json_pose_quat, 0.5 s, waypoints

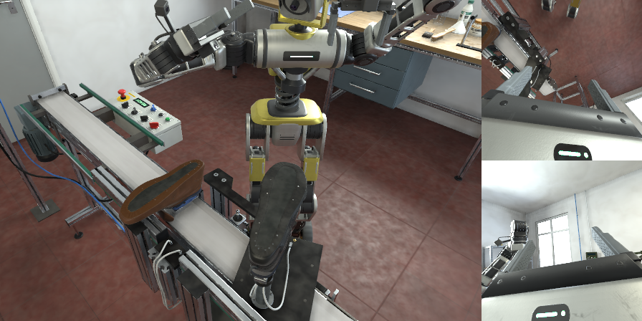R 468 -215 651, 27 77 57, 91 -40 10, 110. L 343 77 549, 0 0 -100, 0 100 0, 110. Camera 1134 -218 842, -76 2 -65, 2 100 1
{"right": {"position": [0.468, -0.215, 0.651], "rotation": [0.466, -0.359, -0.290, -0.755], "gripper": 0.110}, "left": {"position": [0.343, 0.077, 0.549], "rotation": [0.000, 0.000, 1.000, 0.000], "gripper": 0.110}}

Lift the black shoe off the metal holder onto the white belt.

{"right": {"position": [0.631, -0.226, 0.645], "rotation": [0.406, -0.518, -0.023, -0.752]}}
